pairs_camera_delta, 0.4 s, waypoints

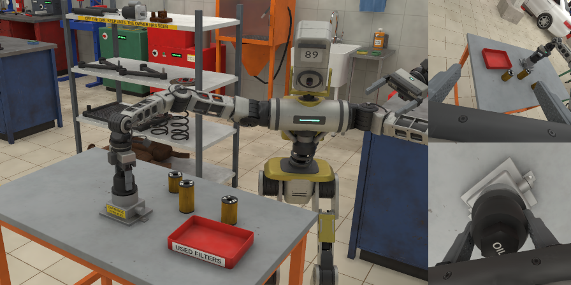R -302 133 1561, -1 93 36, 55 31 -77, 68. L 507 -122 1393, -84 51 -20, -51 -61 61, 110. Base. Camera 815, 1 -93 -36

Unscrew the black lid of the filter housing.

R: position x=+0 y=+0 z=+0 rotation rx=-0.2 ry=+20.0 rz=+7.9 grip=+14 | L: position x=+0 y=+0 z=+0 | base forward=+0 left=+0 turn_left=+0.0
